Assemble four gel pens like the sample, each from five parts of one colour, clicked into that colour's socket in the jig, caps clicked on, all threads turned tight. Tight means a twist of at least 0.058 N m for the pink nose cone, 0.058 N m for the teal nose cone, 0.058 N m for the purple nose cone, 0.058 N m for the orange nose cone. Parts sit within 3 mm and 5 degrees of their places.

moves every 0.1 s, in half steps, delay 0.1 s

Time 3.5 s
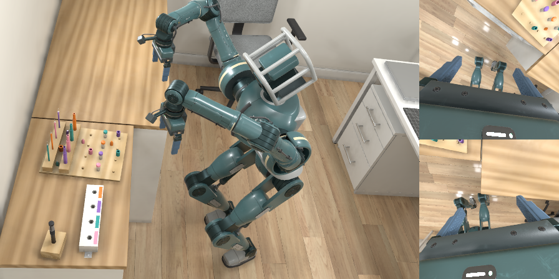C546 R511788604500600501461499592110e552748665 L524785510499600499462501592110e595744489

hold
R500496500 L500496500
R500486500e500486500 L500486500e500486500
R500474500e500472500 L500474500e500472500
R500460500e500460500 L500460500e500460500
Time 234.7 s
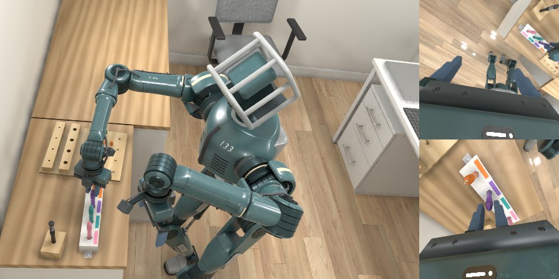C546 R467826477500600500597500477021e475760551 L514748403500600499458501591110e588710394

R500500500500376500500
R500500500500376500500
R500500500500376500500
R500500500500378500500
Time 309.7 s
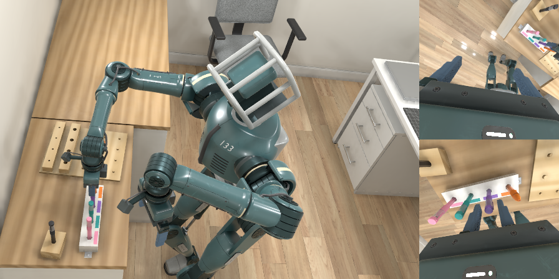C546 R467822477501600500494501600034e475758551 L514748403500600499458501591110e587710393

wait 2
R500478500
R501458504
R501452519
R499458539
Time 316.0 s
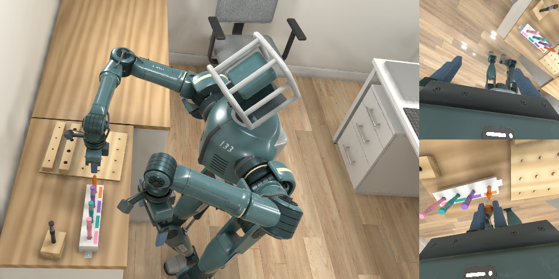C546 R466813493501600499494501600017e477754567 L514748403500600499458501591110e587711393

R499540502
R499546502
R500536500
R500528500
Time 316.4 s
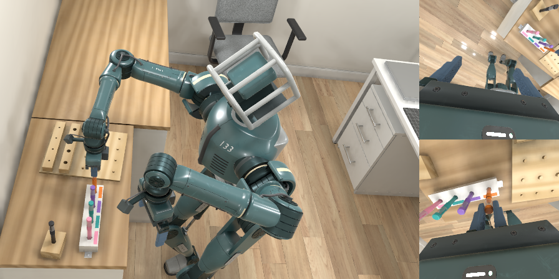C546 R466819493501600500494500600017e477757566 L514748403500600499458501591110e587711393

R500522500
R500516500
R500512500
R500506500
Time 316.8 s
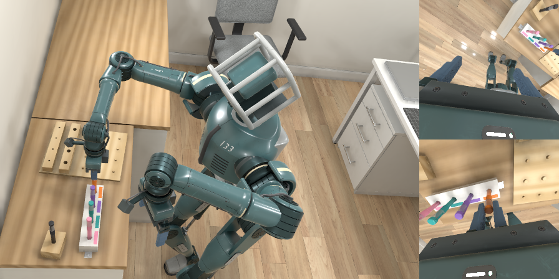C546 R466822493500600499494501600017e476758566 L515747403499600499458501591110e587711393

R499498502
R499496502
hold
hold
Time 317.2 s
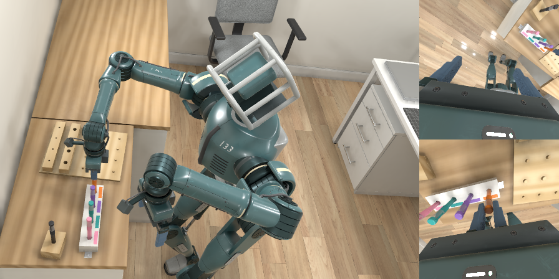C546 R466822493501600499494501600017e476758566 L514748403500600499458501591110e587711393

R500496500502500501517
hold
hold
hold
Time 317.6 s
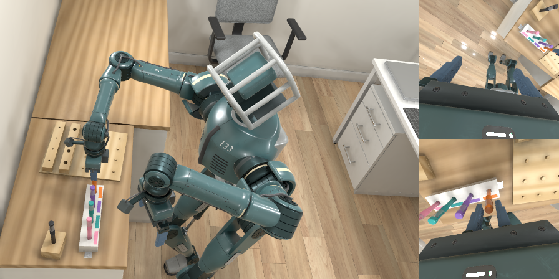C546 R466822493500600500494500600031e476758566 L514748403500600499458501591110e587711393

hold
hold
R500480500e501484498
R504458501
R518442501
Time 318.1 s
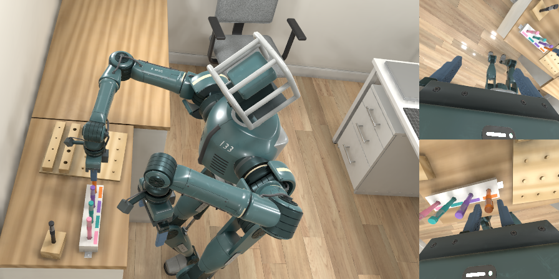C546 R466820493500600500494500600034e476757566 L514748403500600499458501591110e587711393

R536440504
R557442505
R572450510
R580458510
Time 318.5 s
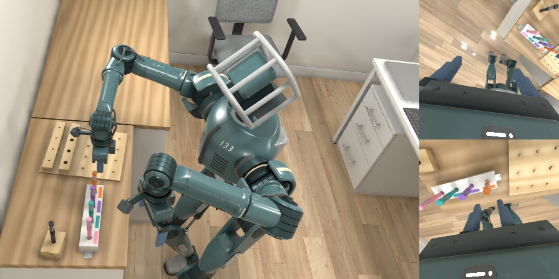C546 R473808493500600500494500600034e477751568 L514748403500600499458501591110e587710393

R578468509
R562484507e504482501
R541498503
R518504501
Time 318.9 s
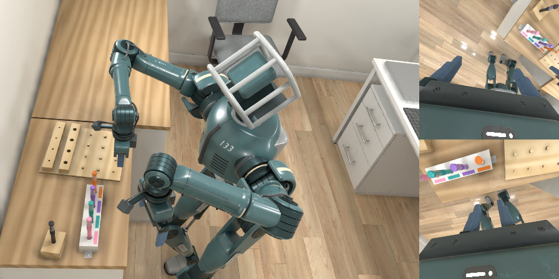C546 R488801495500600500494500600034e478747569 L514748403500600499458501591110e587710393

R506502500
hold
hold
hold
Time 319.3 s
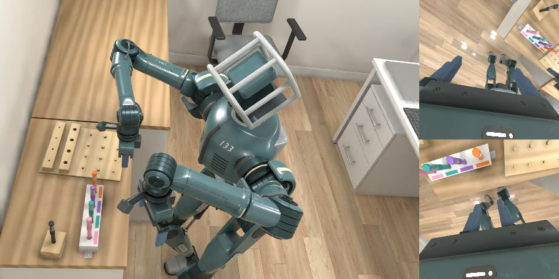C546 R491802496500600500494500600034e478747569 L514748403500600499458501591110e587710393

hold
hold
hold
hold
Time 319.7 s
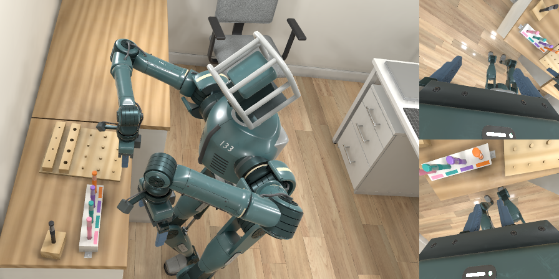C546 R491802495500600500494500600034e478747569 L514748403500600499458501591110e587710393

hold
hold
hold
hold
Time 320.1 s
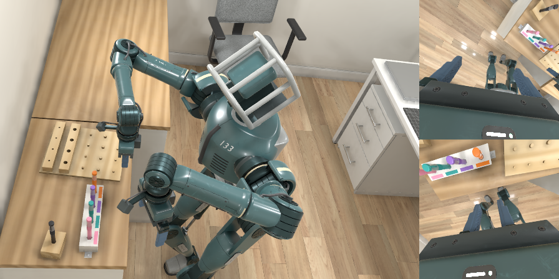C546 R491802495500600500494500600034e478747569 L514748403500600499458501591110e587710393

done
